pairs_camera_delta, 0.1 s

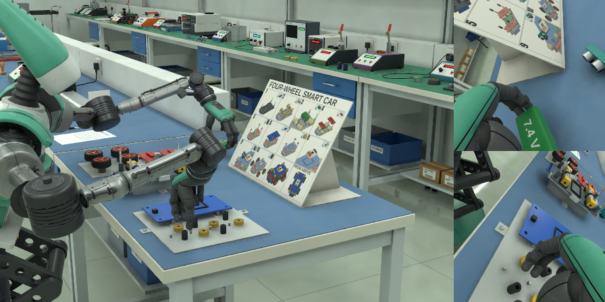R -94 155 1434, 1 96 27, -42 -24 88, 37, tips 15 21 125, 24 73 125, 6 73 125, -10 40 66, -22 39 59. L -22 -29 2109, 1 96 27, -82 -15 56, 67, tips 15 -6 125, 23 -88 126, 6 -88 125, -10 -40 61, -21 -40 55. Base. Camera 583, -1 -96 -27

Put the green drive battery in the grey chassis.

R: position x=+0 y=+0 z=+0 thumb thumb_x=+0 thumb_y=+0 thumb_z=+0 index index_x=+0 index_y=+0 index_z=+0 middle middle_x=+0 middle_y=+0 middle_z=+0 ring ring_x=+0 ring_y=+0 ring_z=+0 little little_x=+0 little_y=+0 little_z=+0 | L: position x=-14 y=-28 z=-32 rotation rx=+0.0 ry=+2.0 rz=+0.6 grip=-15 thumb thumb_x=+1 thumb_y=-15 thumb_z=+0 index index_x=-1 index_y=+8 index_z=+0 middle middle_x=+0 middle_y=+9 middle_z=-1 ring ring_x=+0 ring_y=+0 ring_z=-2 little little_x=+0 little_y=+0 little_z=-1 | base forward=+0 left=+0 turn_left=+0.0
